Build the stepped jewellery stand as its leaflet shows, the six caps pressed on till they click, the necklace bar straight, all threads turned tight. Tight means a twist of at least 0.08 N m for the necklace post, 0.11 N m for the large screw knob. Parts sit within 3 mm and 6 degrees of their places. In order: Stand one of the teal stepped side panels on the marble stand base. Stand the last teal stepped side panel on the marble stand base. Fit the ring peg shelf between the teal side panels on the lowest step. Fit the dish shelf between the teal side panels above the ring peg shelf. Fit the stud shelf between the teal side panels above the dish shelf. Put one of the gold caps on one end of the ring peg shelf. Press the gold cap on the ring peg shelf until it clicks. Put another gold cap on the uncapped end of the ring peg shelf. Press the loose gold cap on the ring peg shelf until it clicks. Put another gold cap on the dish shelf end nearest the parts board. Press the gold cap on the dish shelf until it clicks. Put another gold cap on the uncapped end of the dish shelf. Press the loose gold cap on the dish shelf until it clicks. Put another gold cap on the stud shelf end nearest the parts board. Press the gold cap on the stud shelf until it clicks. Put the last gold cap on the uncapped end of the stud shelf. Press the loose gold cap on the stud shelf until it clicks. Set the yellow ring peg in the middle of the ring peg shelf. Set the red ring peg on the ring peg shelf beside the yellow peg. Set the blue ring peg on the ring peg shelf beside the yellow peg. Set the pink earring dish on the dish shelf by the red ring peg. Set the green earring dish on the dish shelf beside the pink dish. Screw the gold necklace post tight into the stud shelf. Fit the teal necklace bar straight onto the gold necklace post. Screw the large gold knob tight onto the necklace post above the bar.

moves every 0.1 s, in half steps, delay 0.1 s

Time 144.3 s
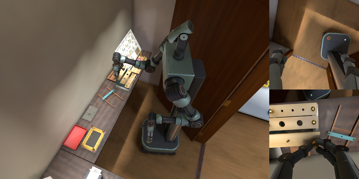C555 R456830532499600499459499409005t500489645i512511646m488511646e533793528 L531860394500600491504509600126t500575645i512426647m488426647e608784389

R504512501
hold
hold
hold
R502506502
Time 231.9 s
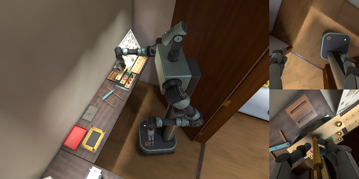C555 R463829551504600501577496564013t500484645i512515647m488515646e538784566 L530859386501600491490509599126t500575645i512426647m488426647e608784391

R506498497500386500500
R506498499500386500500
R506498501500386500500
R506498501502386500500
R506498501500386500500
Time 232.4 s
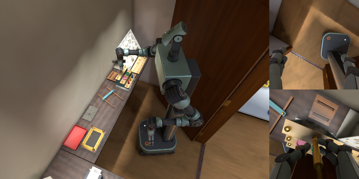C555 R464829550502600504495496600015t500484645i512516646m488516647e540784566 L530860386501600491490509599126t500575645i512426647m488426647e608784391

R504498501500386500500
R504498501500386500500
R504498501500386500500
R503498504500384500500
R501498504500386500500
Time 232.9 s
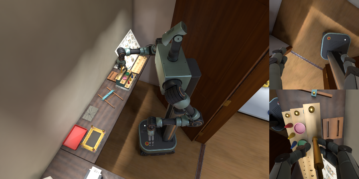C555 R465829551497600504407496536015t500484645i512516646m488516647e543781570 L531859386501600491490509599126t500575645i512426647m488426647e608784391

R501498504500386500500
R500498502500386500500
R500498502500384500500
R498498502500386500500
R498498502500386500500
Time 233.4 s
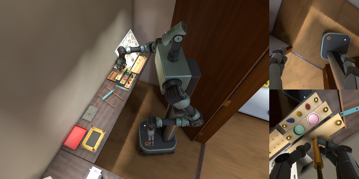C555 R465829552495600499422496437015t500484645i512516646m488516647e544777574 L531859386501600491490509599126t500575645i512426647m488426647e608784391

R496498503500386500500
R496498499500388500500
R498498498500384500500
R498498498500386500500
R497498496500386500500
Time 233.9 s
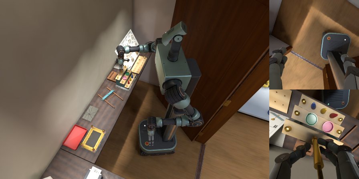C555 R464829553499600495515495401015t500484645i512516646m488516647e542777574 L530859386501600491490509599126t500575645i512426647m488426647e608784391

R499500494502386500500
R499498496502386502500
R499498494500388500500
R499498494500388500500
R501498496500412500500
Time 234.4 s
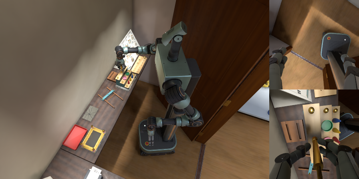C555 R463829552503600497593496463015t500484645i512516646m488516647e539781569 L530859386501600491490509599126t500575645i512426647m488426647e608784391

R502498498500454500500
R502498498500486500500
hold
hold
Rt500504500i500496500m500494499
hold
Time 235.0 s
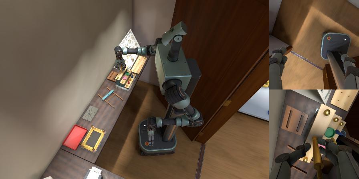C555 R463829551505600498600495503015t500484645i512516646m488516647e538782567 L530859386501600491490509599126t500575645i512426647m488426647e608784391

Rt500504500i500496500m500495500
Rt500504500i500496500m500496500
Rt500504500i500496500m500496500
Rt500500501i500501500m500499500
Rt500504498i500497498m500497498
Rt500509496i500493497m500493497
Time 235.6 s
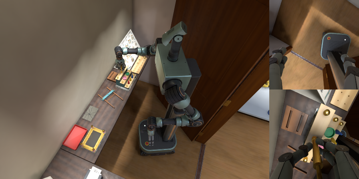C555 R463829551505600498600495503005t500488646i512512647m488510647e538782567 L531859386501600491490509599126t500575645i512426647m488426647e608784391

Rt500510495i500492497m500492497
Rt500507497i500494498m500495498
R502498500500524500500t500508497i500493498m500495499
R502498502500570502500m500495498
R503500504500602502500m500494498
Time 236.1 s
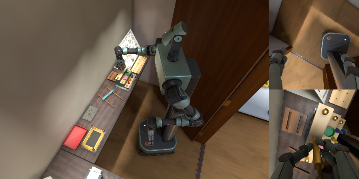C555 R463829551504600498599495490002t500490645i512511646m488508646e538782567 L530859386501600491490509599126t500575645i512426647m488426647e608784391

R505500503500612500500t500509496i500492497m500493497
R505500503500616500500t500511495i500491497m500492497
R504500501500614500500i500490496m500492496
R506500501500614500500t500512494
R506500499498614500500
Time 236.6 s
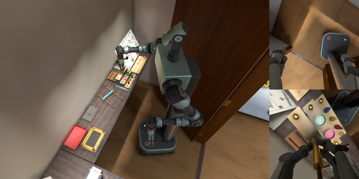C555 R464829552500600496543496410001t500490645i512510646m488507646e540779572 L531860386501600491490509599126t500575645i512426647m488426647e608784391

R506500499498614500500m500492497
R506498499500614500500
R506498497500614500500
R506500497500616500500
R505498495500616500500
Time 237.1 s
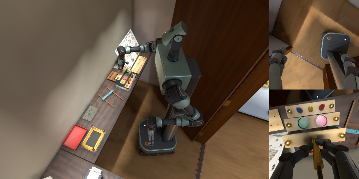C555 R465829552496600497443495418000t500491645i512510646m488506646e543777574 L531859386501600491490509599126t500575645i512426647m488426647e608784391

R503498495500614500500
R503500494500614500500
R503498494500616500500
R501498494500614500500
R499500494500614500500
